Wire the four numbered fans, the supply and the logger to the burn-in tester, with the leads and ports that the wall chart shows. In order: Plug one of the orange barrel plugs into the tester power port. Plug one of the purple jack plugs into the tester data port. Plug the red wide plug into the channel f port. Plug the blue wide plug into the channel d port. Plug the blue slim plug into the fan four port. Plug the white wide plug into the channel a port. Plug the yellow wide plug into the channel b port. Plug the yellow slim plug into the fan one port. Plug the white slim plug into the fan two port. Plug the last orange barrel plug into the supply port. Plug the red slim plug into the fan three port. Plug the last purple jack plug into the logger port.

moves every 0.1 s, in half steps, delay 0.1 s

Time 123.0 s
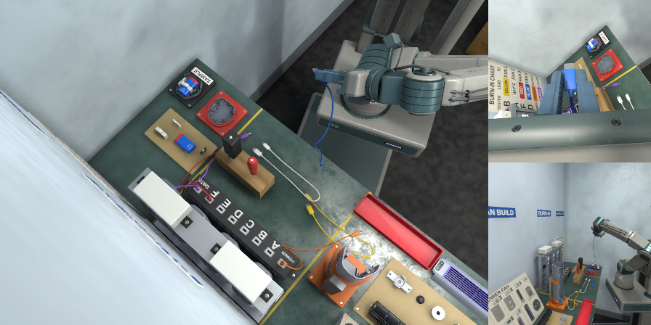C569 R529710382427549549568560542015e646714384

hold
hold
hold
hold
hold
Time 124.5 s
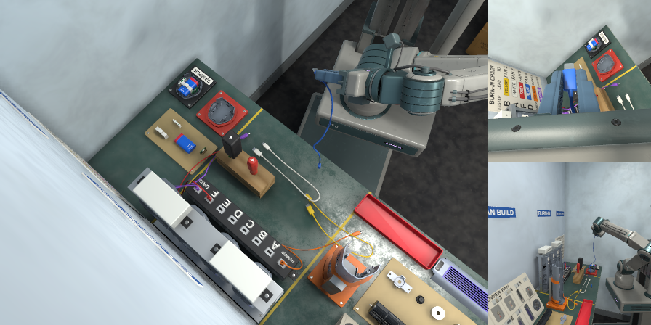C569 R529710381427549549568560542015e646714384

hold
hold
hold
hold
hold
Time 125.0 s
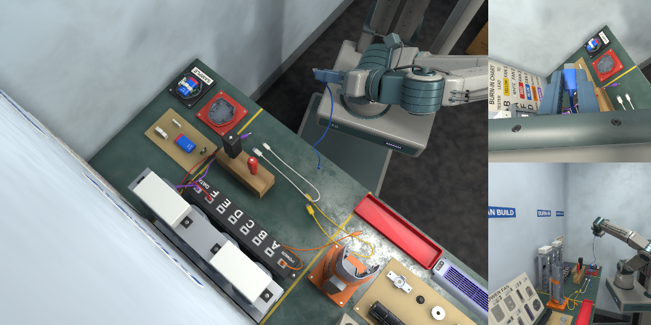C569 R529710381427549549568560542015e646714384

hold
R498524499
R500552497
R499578494
R497590493
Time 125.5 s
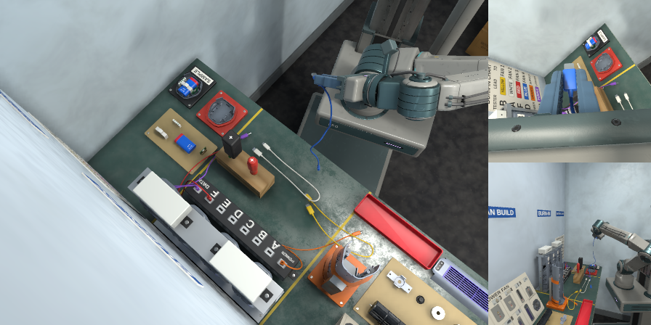C569 R528718381427548549568560542015e648717384

R488600486500500497500e508528481
R478604479496500495500e495518472
R460604469493500493500e476500461
R446600466487498491500e460484457
R436596466479496492500
